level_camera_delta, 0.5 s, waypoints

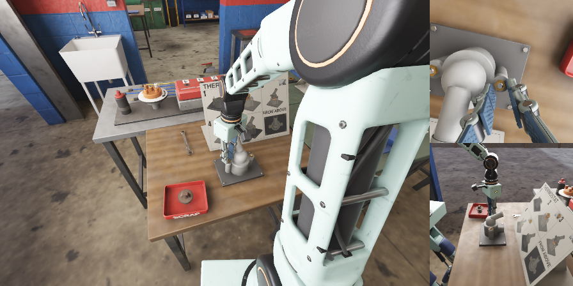R 50 502 429, 0 100 -1, -71 0 -70, 21. Base. Camera 1459, 0 71 71, 100 0 0

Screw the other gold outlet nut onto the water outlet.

R499500496500438500501 B500500500
